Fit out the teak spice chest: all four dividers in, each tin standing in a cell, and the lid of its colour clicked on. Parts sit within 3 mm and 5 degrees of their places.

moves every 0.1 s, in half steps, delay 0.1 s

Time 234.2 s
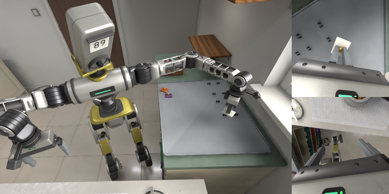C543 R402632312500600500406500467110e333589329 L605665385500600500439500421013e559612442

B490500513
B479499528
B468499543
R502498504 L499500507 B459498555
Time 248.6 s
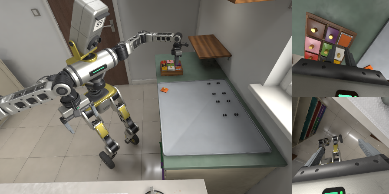C543 R422632352500600500432500427110e353589335 L553667525501600501511501401028e485615550

L438512381499508503500
L437512379499508503503
L437512379498508501500e535496480
L439512385498508501500e541500475
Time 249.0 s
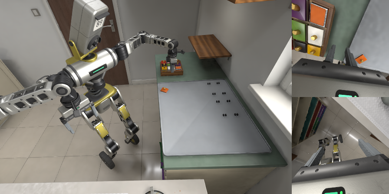C543 R422632352500600500432500427110e353589335 L540669500500600501505501400031e487614549

L448510400498506501500
L459508418498504501500
L465510432498504501500
L470514443498504501500
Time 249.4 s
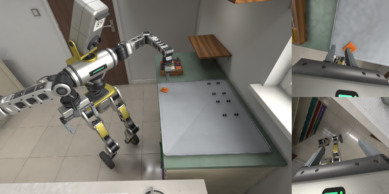C543 R422632352500600500432500427110e353589335 L529671479500600500501500400031e496614543

L476528456500504500500
L484540470
L493530484
hold
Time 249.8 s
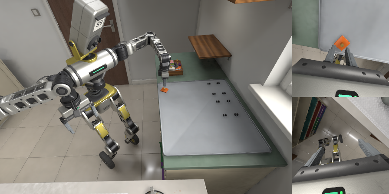C543 R422632352500600500432500427110e353589335 L524677469500600501498501400031e503612538

hold
hold
L500518500
L500536500499502503500
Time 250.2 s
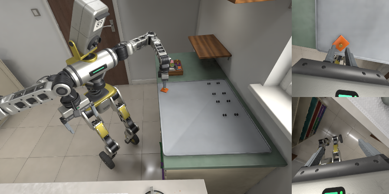C543 R422632352500600500432500427110e353589335 L524678469501600500498500400031e504612537

L500542500
L500534500
L500520500
hold
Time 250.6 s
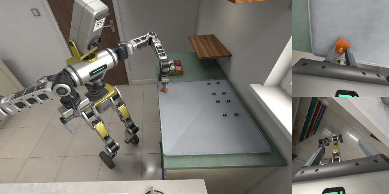C543 R422632352500600500432500427110e353589335 L524686469499600500497500400031e505613536

hold
L500500500500500500469
hold
hold
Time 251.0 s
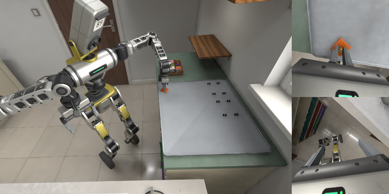C543 R422632352500600500432500427110e353589335 L524687469499600500497500400013e505613536

hold
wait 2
L500470500
L501438502
L507410510500498500500
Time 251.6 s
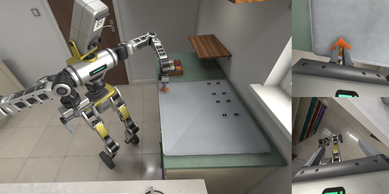C543 R422632352500600500432500427110e353589335 L524684469499600500497500400013e505613536

L514402522500494500500
L521426537500490500500
L528462547500488500500
L536486556501486502500e470512520
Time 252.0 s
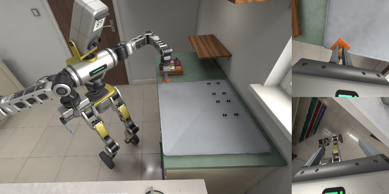C543 R422632352500600500432500427110e353589335 L527666474500600499502499400013e500612540

L543496566501482502500e470514522
L554500585502478499500e465510525
L564502603502474499500e466508522
L570502611500470500500e472508517
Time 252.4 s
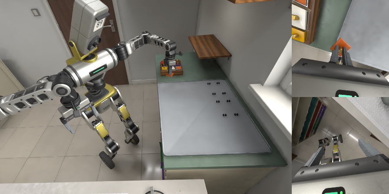C543 R422632352500600500432500427110e353589335 L536664487499600499514500401013e493614546

L570500611500470500500e483506510
L562500599502474499500
L553500584502480499500
L543502566502484499500
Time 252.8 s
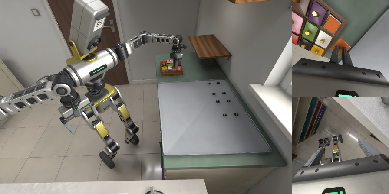C543 R422632352500600500432500427110e353589335 L551665513498600499536500407013e489616548

L535506552501486497500
L527520540501488497500
L521532532502492499500
L513524518
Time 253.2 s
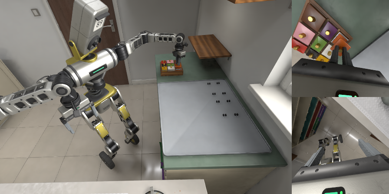C543 R422632352500600500432500427110e353589335 L558668524499600499545500411013e490615548

hold
hold
hold
L499510498500498500500
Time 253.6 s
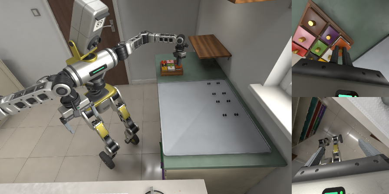C543 R422632352500600500432500427110e353589335 L559670525499600500546500411013e490615547

L499518498
L499518498
L500516500
L500518500
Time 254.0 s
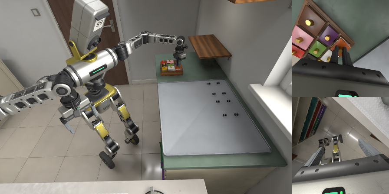C543 R422632352500600500432500427110e353589335 L559673525499600500546500411013e490615547

L500520500
L500522500
L498526501
L498526501
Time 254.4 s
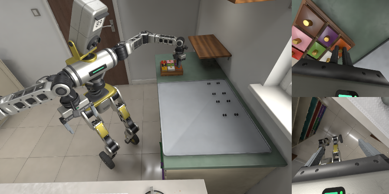C543 R422632352500600500432500427110e353589335 L559675525500600500547500411013e491614547

hold
hold
L498512501
L498504501499500503514e496506502
L498502501499500503509e500506500
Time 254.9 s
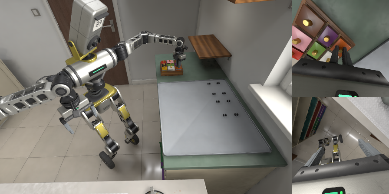C543 R422633352500600500432500427110e353589335 L559675525500600500547500412013e491614547

Le502502499
hold
L500498500
L500478500
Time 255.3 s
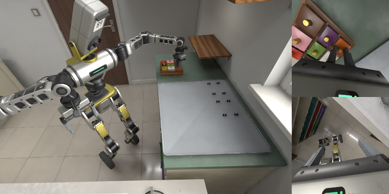C543 R422632352500600500432500427110e353589335 L559675525499600499547500411022e491615547

L497452499500500500505
L487424499
L472410502500500500515
L448418502
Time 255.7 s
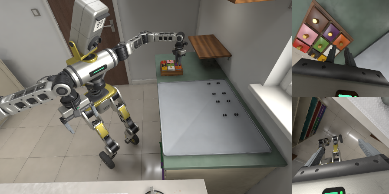C543 R422632352500600500432500427110e353589335 L557663525499600499547500411040e490615548

L427438502502500499508
L430460501e448494526
L447476500e458484519
L471490500
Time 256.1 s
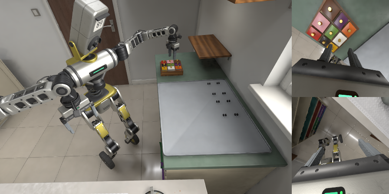C543 R422632352500600500432500427110e353589335 L543651525500600500547500411050e480615552

hold
hold
hold
hold
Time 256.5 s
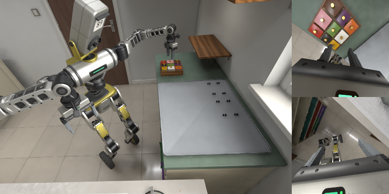C543 R422632352500600500432500427110e353589335 L541650525500600500547500412050e478614554

hold
L500500500
hold
hold
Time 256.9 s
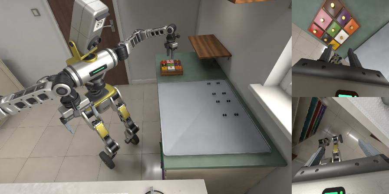C543 R422632352500600500432500427110e353589335 L541650525500600500547500412050e478614554

hold
hold
